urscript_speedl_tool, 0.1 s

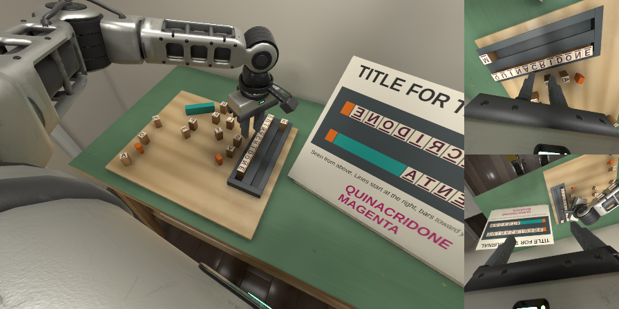R 166 33 250, 0 100 0, -85 0 52, 110. L 48 412 385, 0 100 1, -82 1 -57, 28. Base. Head 32 53. Camera 496, 0 80 60, 100 0 0

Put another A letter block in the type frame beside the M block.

speedl(in_tool([0.000, 0.000, 0.000, 0.00, 0.00, 0.00]), a=5) # right
rq_move(0) # right
speedl(in_tool([-0.037, 0.140, 0.016, 0.00, 0.01, -1.34]), a=5) # left
rq_move(190) # left
set_base([0.000, 0.000, 0.00])
set_head([0.00, 0.00])
